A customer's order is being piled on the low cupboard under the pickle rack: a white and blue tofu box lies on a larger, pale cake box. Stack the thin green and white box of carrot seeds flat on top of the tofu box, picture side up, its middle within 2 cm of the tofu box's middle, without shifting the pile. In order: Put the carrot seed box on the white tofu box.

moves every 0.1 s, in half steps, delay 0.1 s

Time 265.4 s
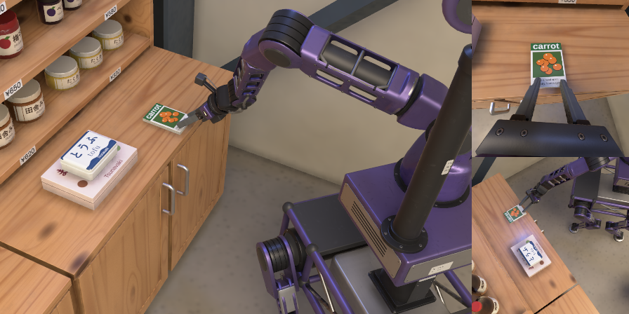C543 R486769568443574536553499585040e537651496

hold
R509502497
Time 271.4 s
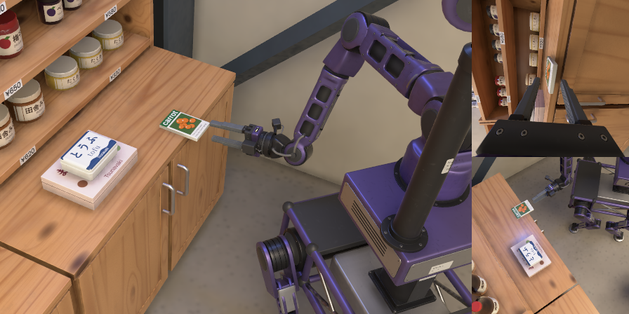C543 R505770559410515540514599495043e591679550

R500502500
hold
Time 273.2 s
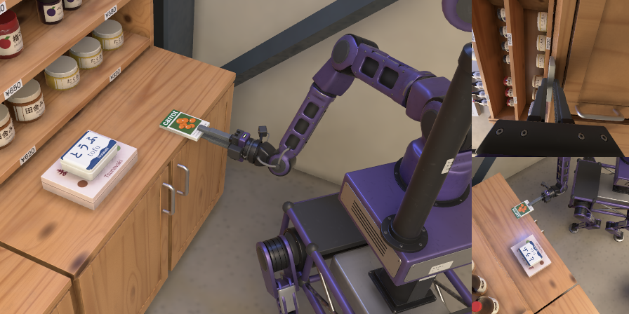C543 R495772561409501541501600500011e587691547

R499498499
R497488497
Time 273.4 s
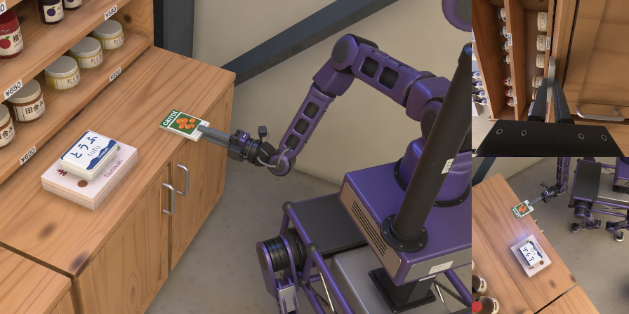C543 R495772561409501541501600500011e587691547

R494472494e493476504
R482456481
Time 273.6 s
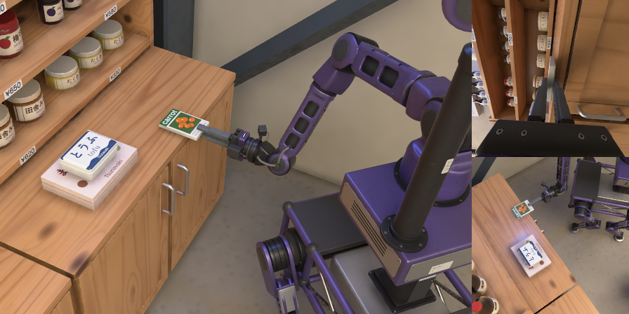C543 R495770561409501541501600500011e587688547

R469444466
R456440451
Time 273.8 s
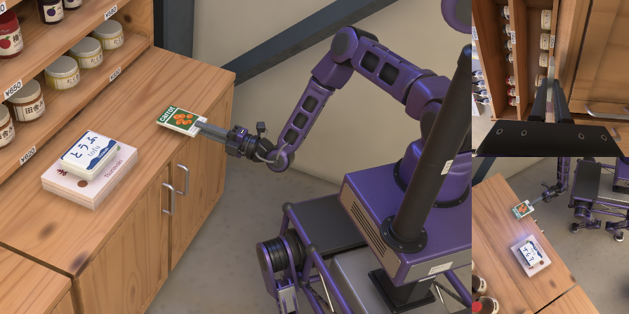C543 R492764557409501541501600500011e585684548

R444442440
R439450434500502503500e454474481
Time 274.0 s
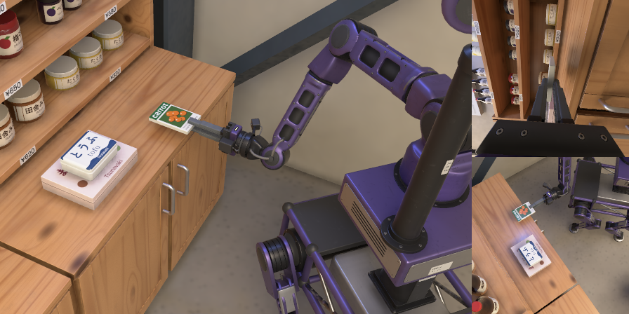C543 R486757551409501541501600500011e582680547

R437456432e449480477
R433460428e455488477
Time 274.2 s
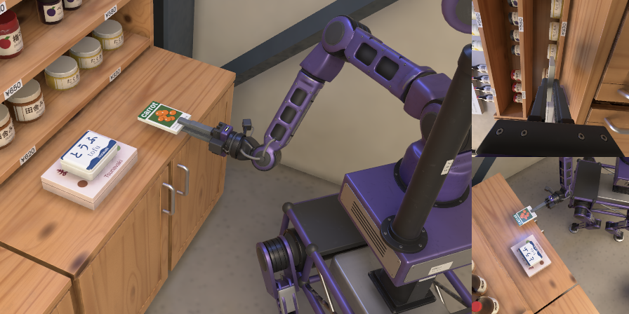C543 R479752543409500542500600500011e576678544

R435464430e455494474
R433470428e457500472
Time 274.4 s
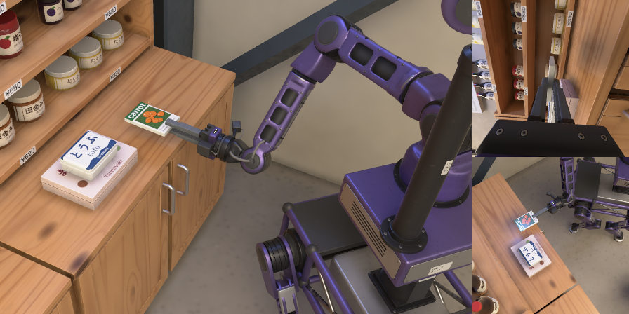C543 R472748535409500542500600500011e571677541

R432472427500502500500e469524477
R431476428e482546481
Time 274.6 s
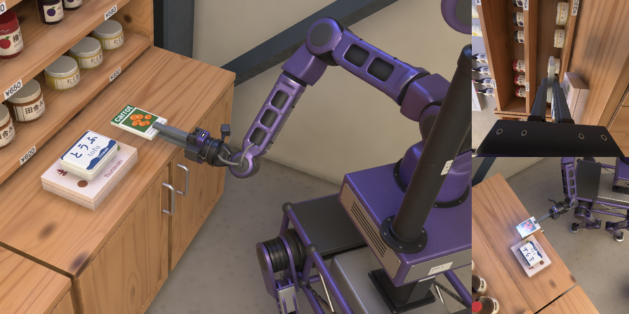C543 R466746529409500542500600500011e569678539

R430480431e475544474
R430488434e472548468
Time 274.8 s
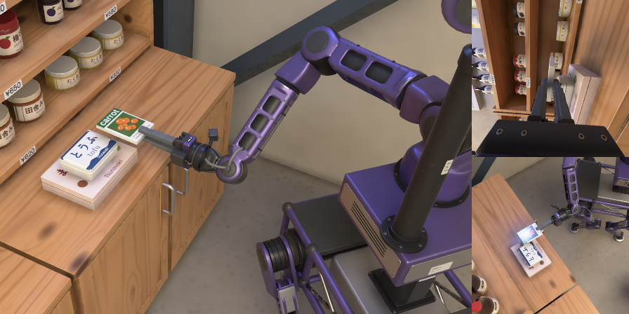C543 R456743520410500543500600500011e565685536

R435494438e467540463
R448502455500500500500
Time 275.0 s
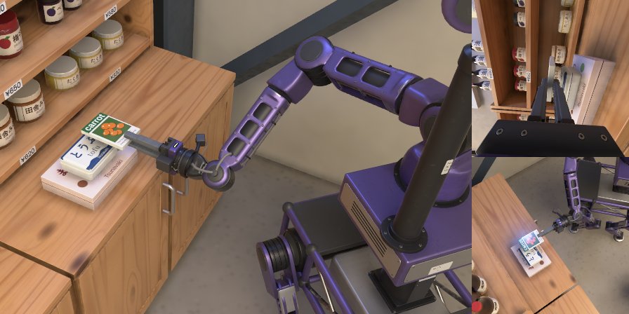C543 R449742513410500543500600500011e561690531

R465504470
R479506484
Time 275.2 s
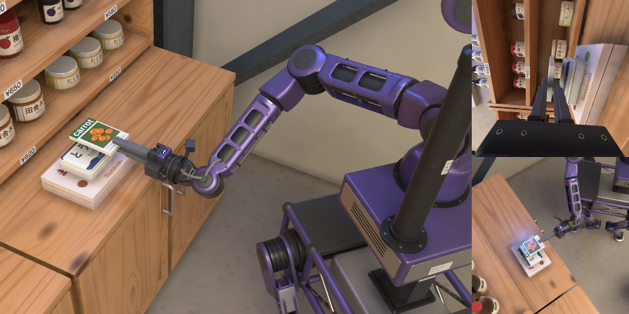C543 R445743509410500543500600500011e558691528

R487506490
hold
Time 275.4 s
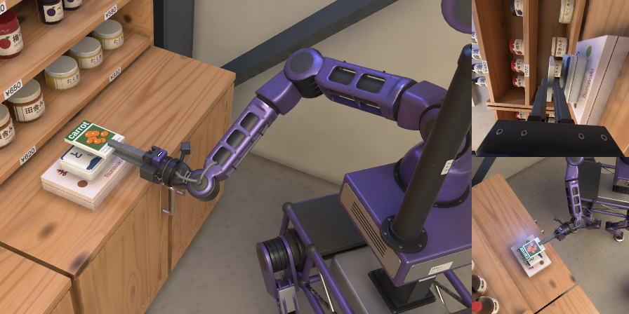C543 R444743508410500543500600500011e557692527

R499500499
hold
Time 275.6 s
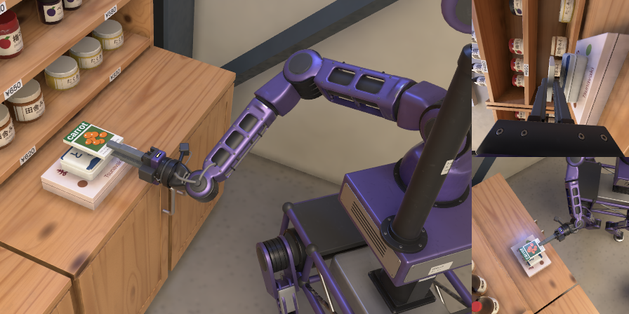C543 R443743508410500543500600500011e557692526

hold
R497510503500498500500
R494520503500494500500
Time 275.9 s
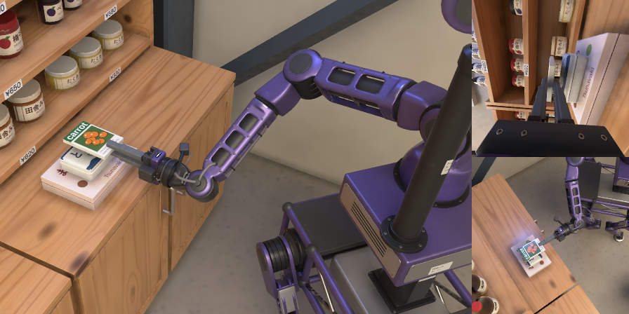C543 R443743508409500542500600500011e557692526

R494524500500492500500
R494522500
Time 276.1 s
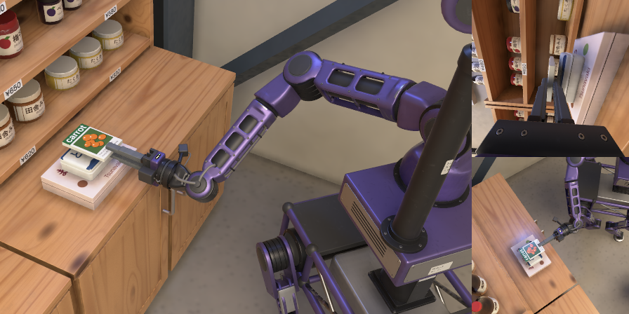C543 R442746508408500540500600500011e557693526

R497520500500498500500
R500516500
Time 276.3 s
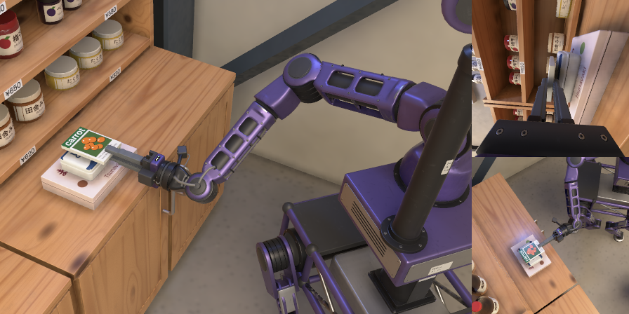C543 R442748508408500539500600500011e557694526

R501508501
hold
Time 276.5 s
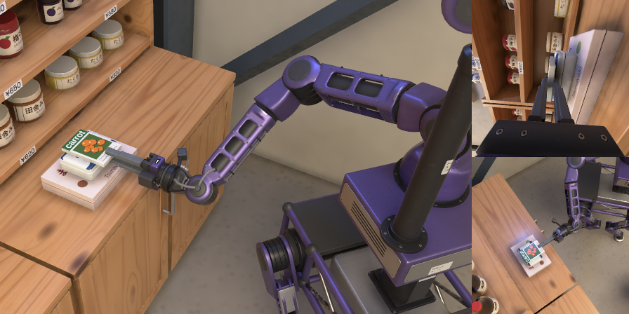C543 R442750508408500539500600500011e557696525

hold
R500500500500500500515
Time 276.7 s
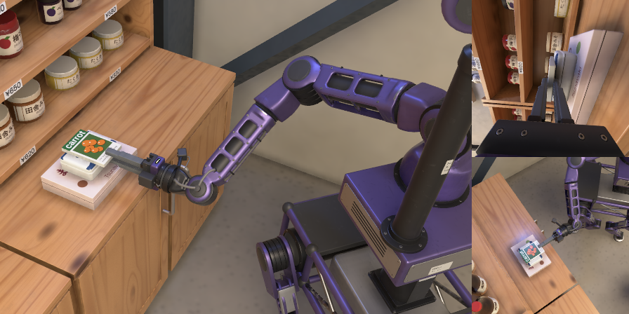C543 R442750508408500539500600500011e557696525

hold
hold
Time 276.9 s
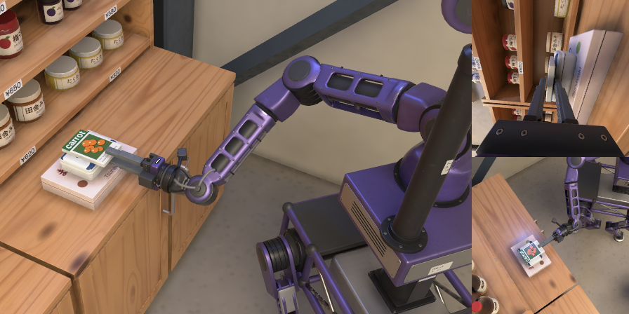C543 R442750508408500538500600500024e557696525

hold
R509500497
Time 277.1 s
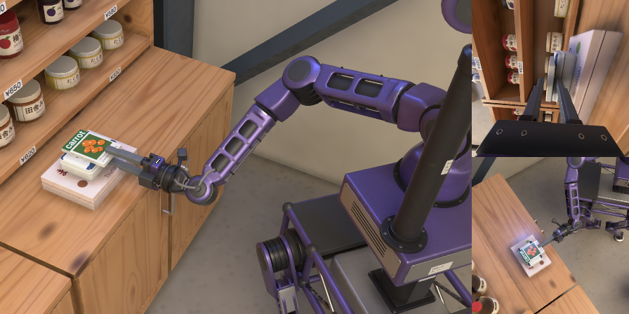C543 R442750508408500539500600500026e557696525

R521500490
R540496484500500497500
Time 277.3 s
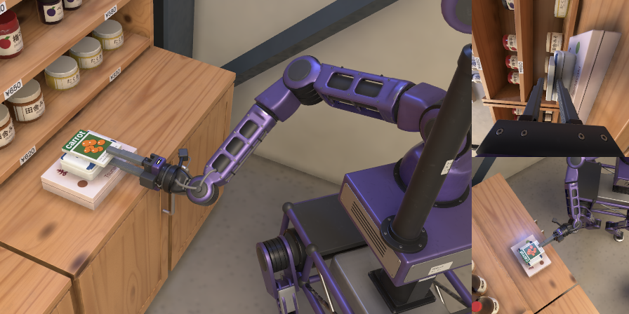C543 R444750507408500539500600500026e558696526

R557488476497500494500
R563480473496500490527
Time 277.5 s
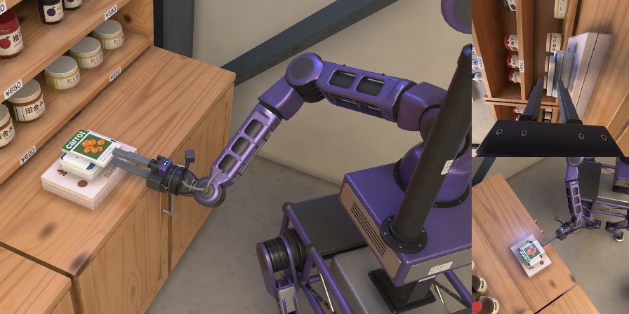C543 R448749506408501538501600500026e559695527

R556474474493500484500
R541472482493500484526
